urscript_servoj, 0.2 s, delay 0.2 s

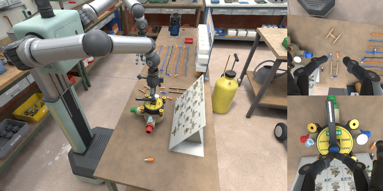R joints 102 2 -118 74 -66 19 74, 582 1 213, 0 0 -100, 2 100 0, 0, tips 0 -10 145, 23 91 138, 0 4 146, -23 92 138. L joints 126 55 -127 121 -74 13 62, 453 303 293, 0 0 -100, -1 100 0, 33, tips 0 26 145, 23 -102 129, 0 -24 147, -23 -102 129. Torso joints 825. Base. Camera 723 -735 857, -20 73 -65, 97 23 -5
servoj([1.7807, 0.0306, -2.0653, 1.2861, -1.1535, 0.3294, 1.2947]) # right
rq_move(255) # right
set_thumb([0.000, -0.010, 0.145]) # right
set_index([0.023, 0.091, 0.138]) # right
set_middle([0.000, 0.004, 0.146]) # right
set_ring([-0.023, 0.092, 0.138]) # right
servoj([2.1919, 0.9567, -2.2245, 2.1087, -1.2864, 0.2226, 1.0825]) # left
rq_move(188) # left
set_thumb([0.000, 0.026, 0.145]) # left
set_index([0.023, -0.102, 0.129]) # left
set_middle([0.000, -0.024, 0.147]) # left
set_ring([-0.023, -0.102, 0.129]) # left
set_torso([0.825])
set_base([0.000, 0.000, 0.0000])

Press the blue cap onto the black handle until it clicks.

servoj([1.7559, 0.0227, -2.0771, 1.2653, -1.1414, 0.3195, 1.2860]) # right
rq_move(254) # right
set_thumb([0.000, -0.005, 0.143]) # right
set_index([0.023, 0.094, 0.136]) # right
set_middle([0.000, -0.003, 0.143]) # right
set_ring([-0.023, 0.095, 0.135]) # right
servoj([2.1884, 0.9516, -2.2249, 2.0991, -1.2847, 0.2253, 1.0780]) # left
rq_move(189) # left
set_index([0.023, -0.102, 0.130]) # left
set_middle([0.000, -0.025, 0.146]) # left
set_ring([-0.023, -0.102, 0.130]) # left
set_base([0.000, 0.000, -0.0002])
